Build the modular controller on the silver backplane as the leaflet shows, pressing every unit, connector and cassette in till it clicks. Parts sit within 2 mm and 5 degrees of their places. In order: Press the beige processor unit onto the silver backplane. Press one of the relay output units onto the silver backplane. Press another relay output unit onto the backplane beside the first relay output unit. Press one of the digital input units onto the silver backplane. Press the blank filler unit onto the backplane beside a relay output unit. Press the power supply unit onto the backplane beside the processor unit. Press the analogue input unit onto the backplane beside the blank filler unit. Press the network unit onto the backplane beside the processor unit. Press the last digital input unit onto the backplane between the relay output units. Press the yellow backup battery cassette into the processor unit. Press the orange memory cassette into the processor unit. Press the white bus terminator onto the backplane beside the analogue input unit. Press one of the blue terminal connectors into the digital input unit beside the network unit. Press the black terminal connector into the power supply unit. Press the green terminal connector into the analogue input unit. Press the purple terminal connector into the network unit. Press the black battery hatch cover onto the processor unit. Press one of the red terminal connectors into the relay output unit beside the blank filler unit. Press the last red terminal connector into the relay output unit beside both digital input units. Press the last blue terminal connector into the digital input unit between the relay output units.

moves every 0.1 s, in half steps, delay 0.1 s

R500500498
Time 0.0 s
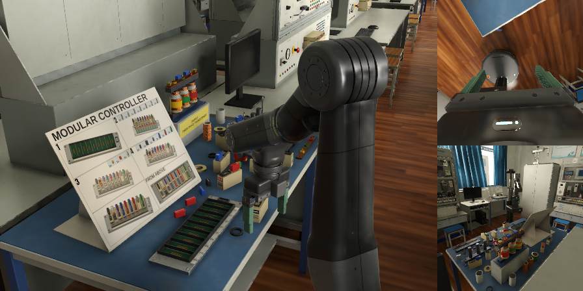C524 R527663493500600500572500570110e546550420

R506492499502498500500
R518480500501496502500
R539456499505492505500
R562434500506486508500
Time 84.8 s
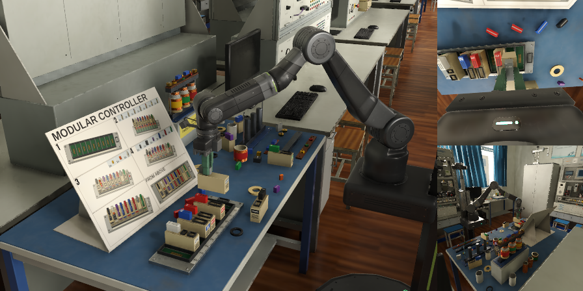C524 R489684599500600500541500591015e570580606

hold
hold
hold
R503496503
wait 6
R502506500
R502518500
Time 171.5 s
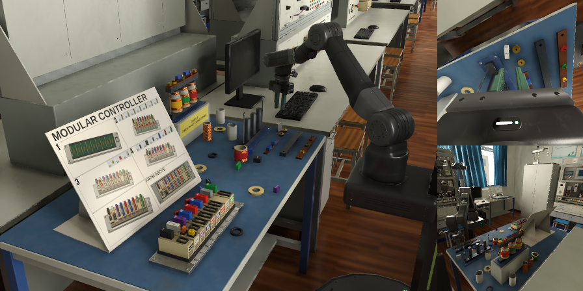C524 R569696781495600494572499431024e599594704

R506538510502506500500
R500518498
R500510498
hold
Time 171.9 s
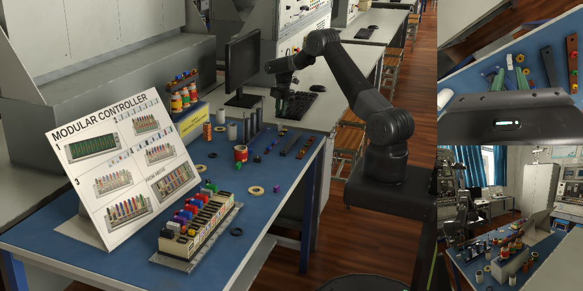C524 R570704784495600495569500428024e598601709

R500500498
hold
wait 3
R499498494
hold
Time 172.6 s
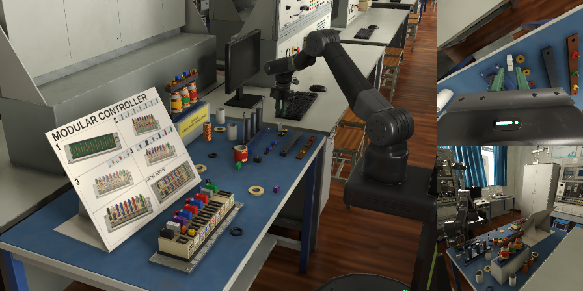C524 R570704784495600495569500428024e598601709

hold
hold
R499506496
R499516496500498500500
R497528493500496500500
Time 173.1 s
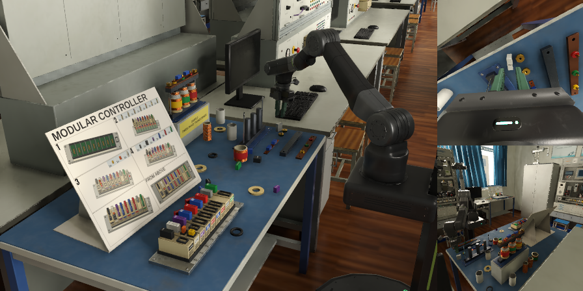C524 R570705783495600495569500428024e598601709

R497532495500496500500
R497530495
R499528496
R501524496
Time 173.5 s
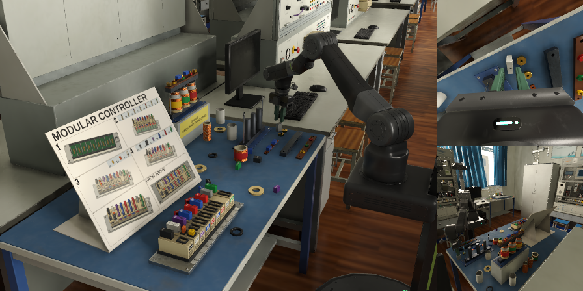C524 R569712783495600495571500429024e597604710

R502518499
R502510499
hold
hold
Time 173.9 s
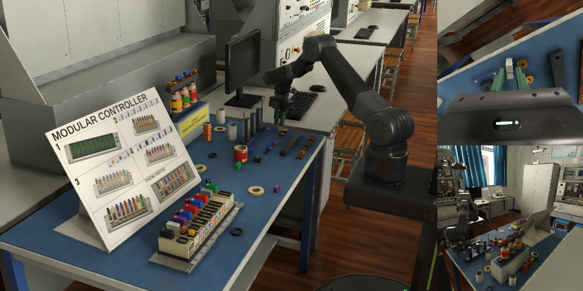C524 R569716783495600495571500429024e596607711

R500498498500500500476
hold
hold
hold
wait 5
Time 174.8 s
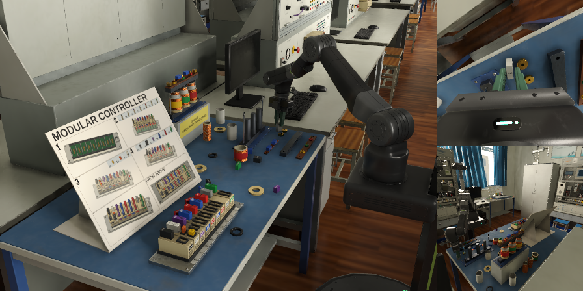C524 R569716783495600495571500429013e596607711

hold
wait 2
R500480498
R500458498
R501422496
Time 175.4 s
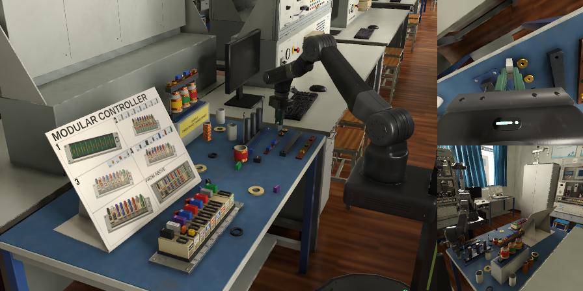C524 R569714783495600495571500429013e596606711

R501396494502496500500
R496382483502476500500
R489388467500454500500
R476418435498430500500
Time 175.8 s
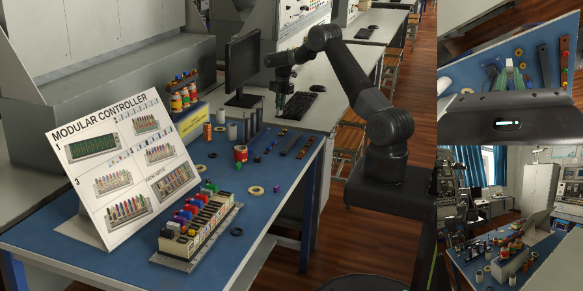C524 R568692781495600495579501438013e599595705

R465454403498414500500
R459482388500408498500
R458494383500408500500
R458500383500408500500
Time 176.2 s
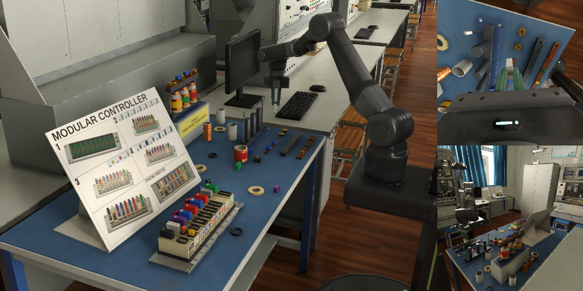C524 R562684764499600493599500488013e597583692

R459498386500408500500
R457498385500408500500
R457500385500406500500
R457500385500406500500
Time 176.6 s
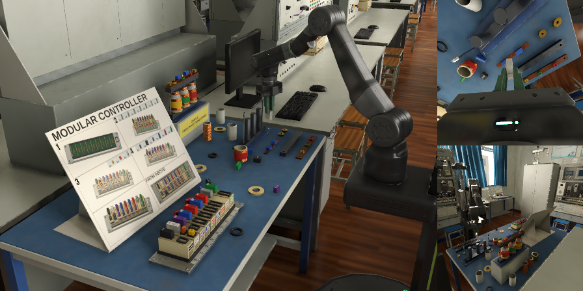C524 R551684736504600495579500561013e593575678

R457498385500408500500
R457498385500408500500
R457498387500408500500
R457500387500408500500
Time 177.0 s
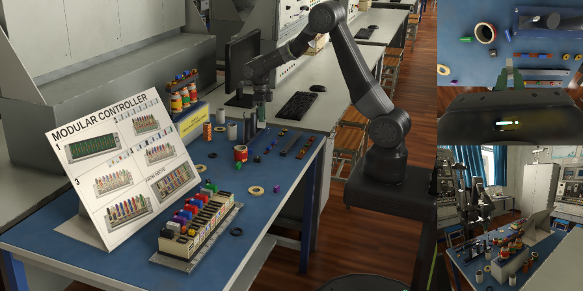C524 R541684712506600499522499598013e590569663

R457500387498408500500
R457500387498408500500
R457498387500408500500
R457500387500408500500
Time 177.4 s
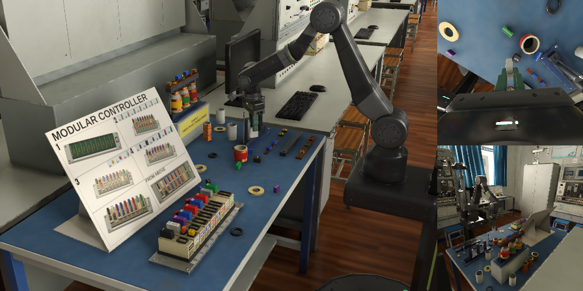C524 R533684691507600503463500593013e588566649

R457500387500408500500
R455500387500408502500
R455498387498406501500
R455498387498406500500
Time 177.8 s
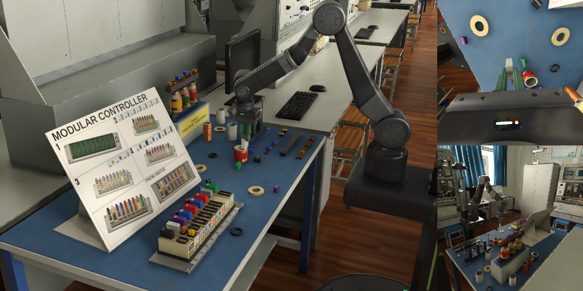C524 R522684664503600507408500540013e586565637

R455500387500408500500
R455500387500408502500
R457500387498408501500
R457502387498408500500
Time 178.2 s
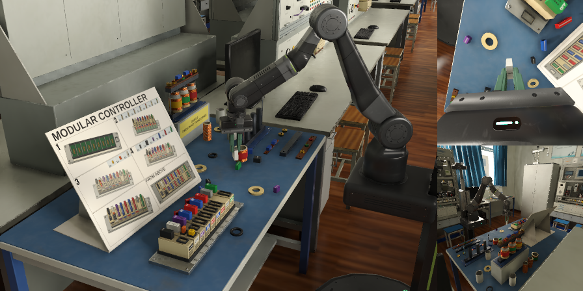C524 R513685642498600508402500480013e584567625

R458506390500408500500
R465532405500412500500
R473556430500420502500
R486556464498448501500
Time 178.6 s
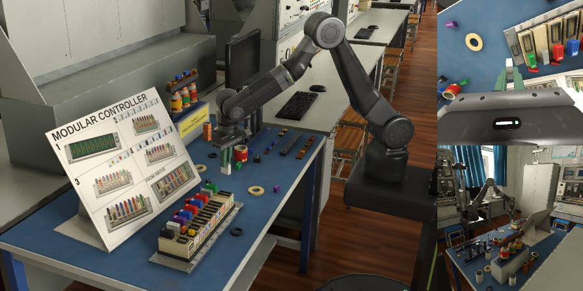C524 R503690617495600505442501419013e579571614

R496538489498476501500
R502520500500492500500
R502510500500496500500
hold
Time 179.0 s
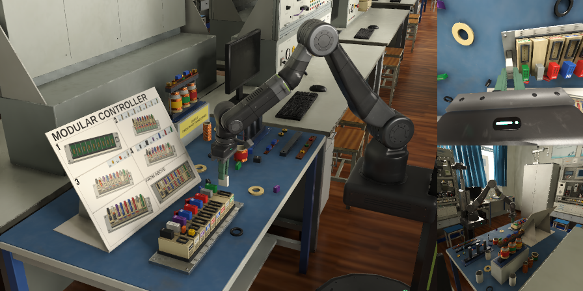C524 R501697614494600504458501409013e574576612

hold
R503498503
hold
hold
hold
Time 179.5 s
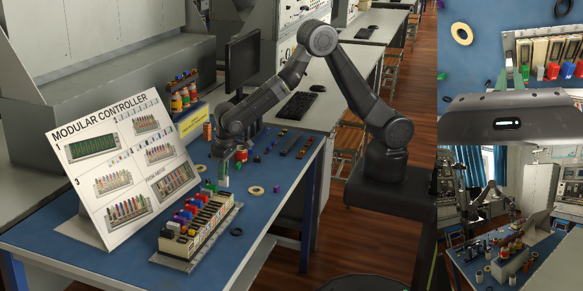C524 R501698614494600503458500409013e573576612

hold
hold
R503498503
hold
R503498503
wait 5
R502506500
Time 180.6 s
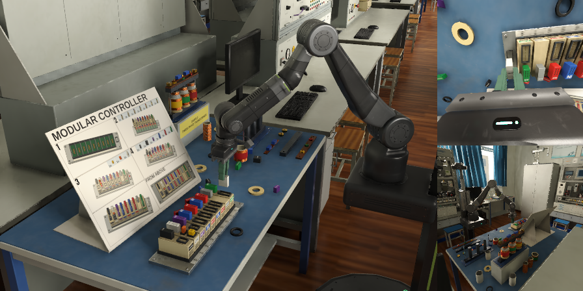C524 R501698615494600503458500409013e573576612

R502518500
R501534502
R501544502
R501544502
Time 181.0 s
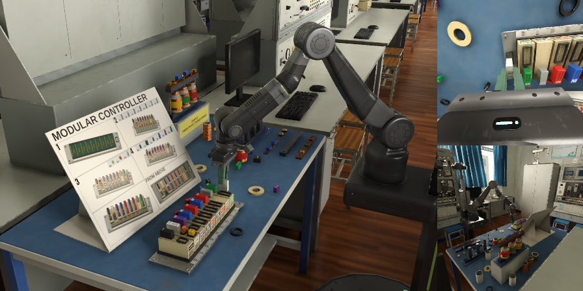C524 R501703615494600503458500409013e571578611

R502538500
R502526500
R502516500
R503510503
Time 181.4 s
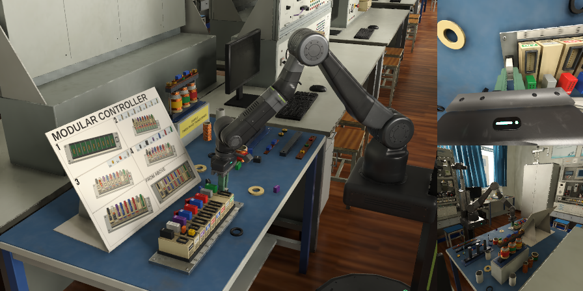C524 R501710615494600503458500409013e567583610

R503510503
R502514500
R502518500
R504524501
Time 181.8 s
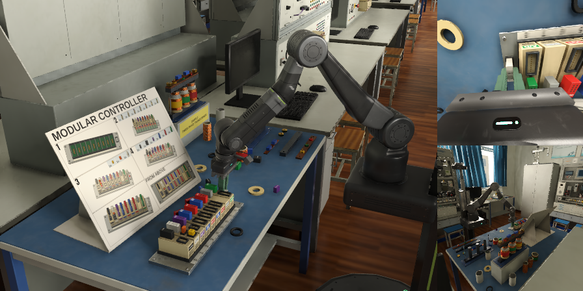C524 R501712615493600503458500409013e566584610

R502530500
R501530502
hold
hold
R501512502
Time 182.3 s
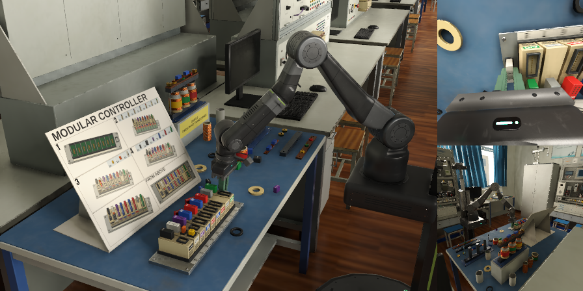C524 R501713615493600503458500409012e565585610

R501502502500500500510
R503500503500500500506
hold
hold
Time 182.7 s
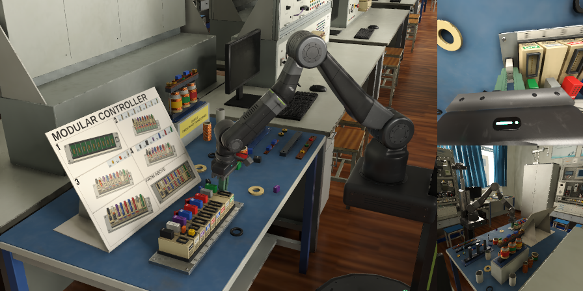C524 R501713615493600503458499409012e566584610

hold
R502498500
hold
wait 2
R502482500
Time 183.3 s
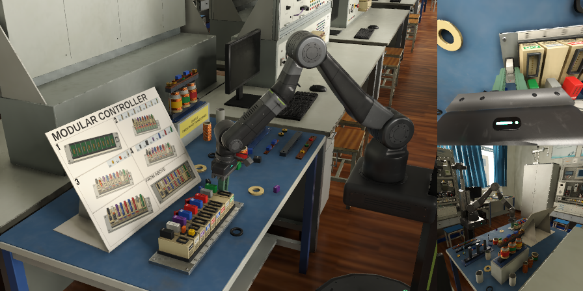C524 R501714615493600503458500409018e565584610

R502462500
R500430502500504500500
R496408509500512498503
R475408529499536498500
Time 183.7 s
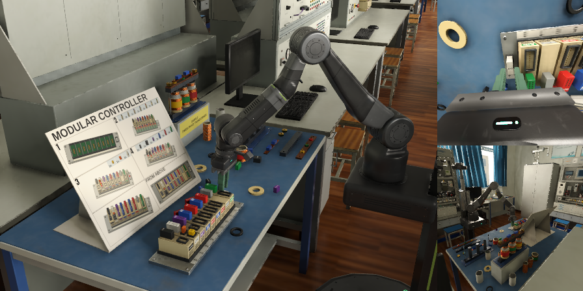C524 R501706615493600503457500410018e569580611

R449428552497558495500
R430470570495570495500
R425514573495570495500
R442556556495562497500
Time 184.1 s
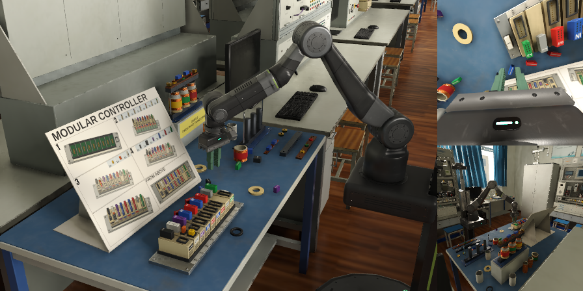C524 R493691622497600503432500426021e569580617

R465578535497548497500
R488566516498528500500
R499542506
R502520500
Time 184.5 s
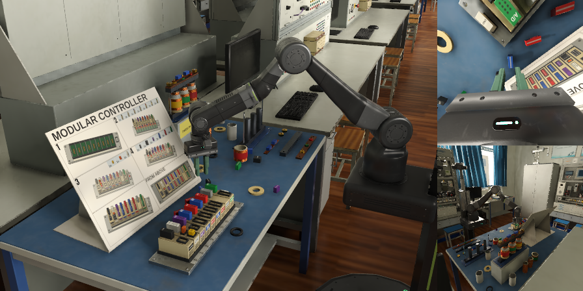C524 R482705633501600500408501461021e557592622

R502510500
hold
hold
hold
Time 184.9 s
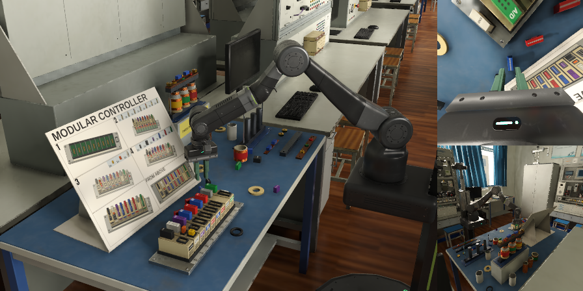C524 R482708633500600500408500461021e556594622

R502508500
R502518500
R501532502
R500540502
R500538502
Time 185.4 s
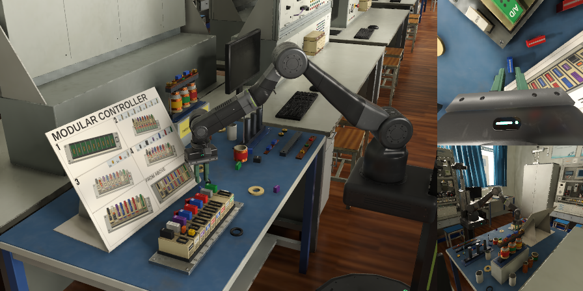C524 R482712633500600500408500461021e554596622

R501530502
R501522502
R502520500
R502512500
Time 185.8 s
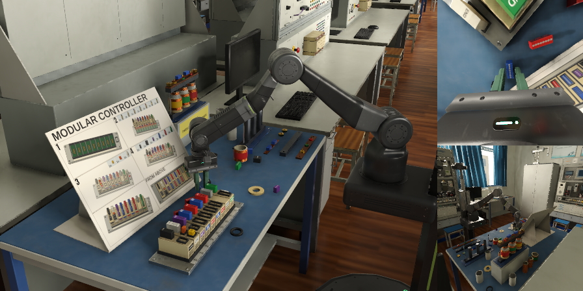C524 R482719634500600500408500461021e552601622

hold
hold
R502496500500500500478
R502498500
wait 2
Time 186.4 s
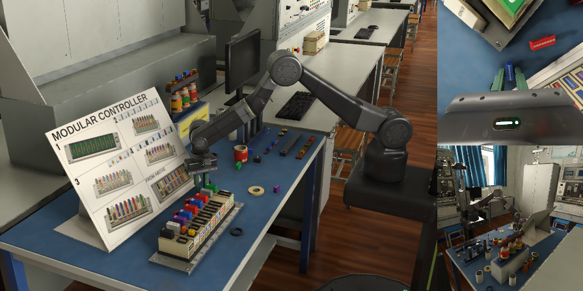C524 R482721633500600500408500461021e551602622

hold
hold
hold
hold
R502480500
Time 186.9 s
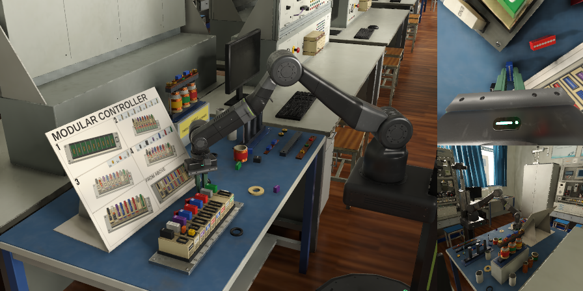C524 R482721633500600500408500461012e551602622

R502458500
R504422501
R504396499500504500500
R503384488500524500500
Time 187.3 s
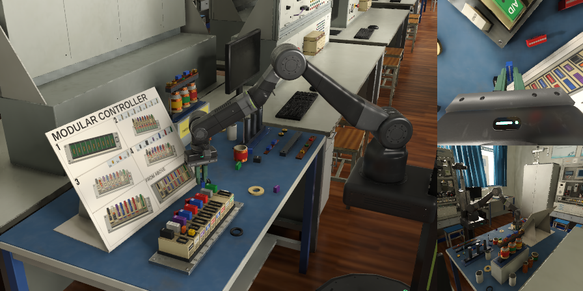C524 R482710633500600500408500462012e554597622

R505394470500548500500
R504422441500572500500
R506454415500586500500
R505482400500592500500
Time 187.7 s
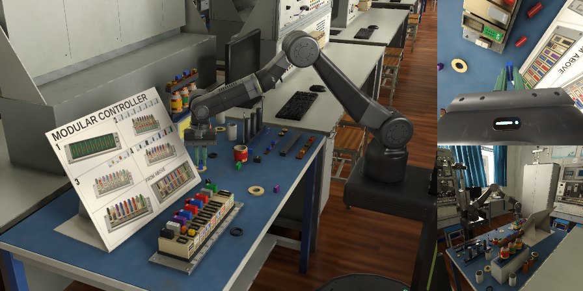C524 R482691627499600500400499493012e562586619

R506494397498594500500
R506502395498594500500
R506504395498594500500
R506508395500596500500
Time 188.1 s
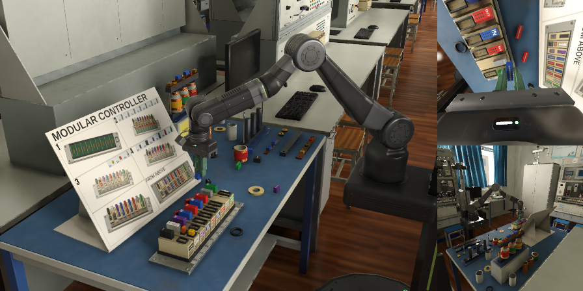C524 R483689602500600501424500565012e564586608

R506512397500596502500
R506514397500594502500
R505518399498594501500
R504520402498590500500
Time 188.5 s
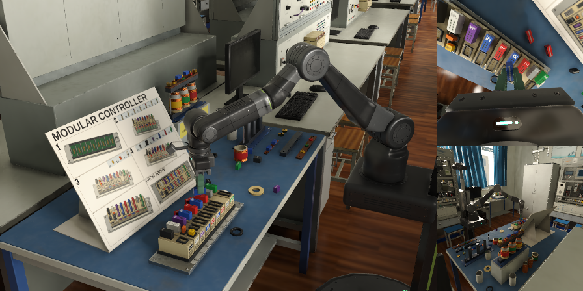C524 R483692579500600501484499599012e565590596

R505520411498582500500
R505516435500560502500
R504510464500538502500
R504502484498520501500
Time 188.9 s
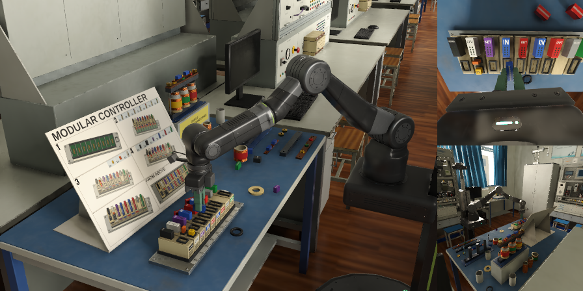C524 R484697563500600501535499594012e564597586

R502500490498510500500
hold
hold
hold
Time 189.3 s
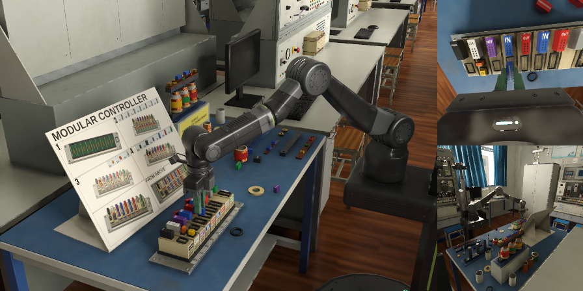C524 R484697561500600500542500591012e564598585

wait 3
R504504501
R506510501
R504516501
R503520503
